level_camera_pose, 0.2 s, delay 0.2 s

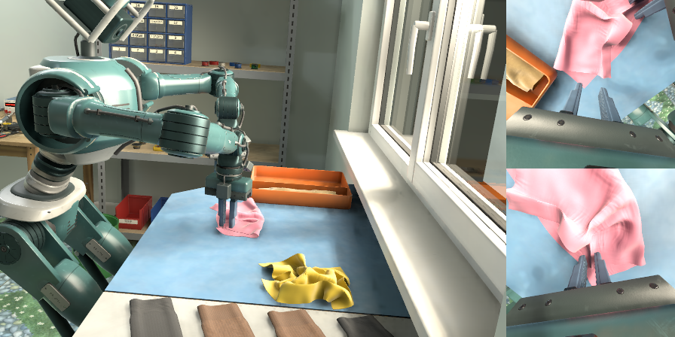R -38 487 1183, 0 100 0, 95 0 -32, 15. L -55 427 1341, 1 100 0, -91 1 -40, 31. Base. Camera 1242, 2 28 96, 100 -6 0
R490622546500600500595500468015 L486607585501600500409501460031 B500500500

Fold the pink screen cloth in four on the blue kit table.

R490622546500600500595500468008
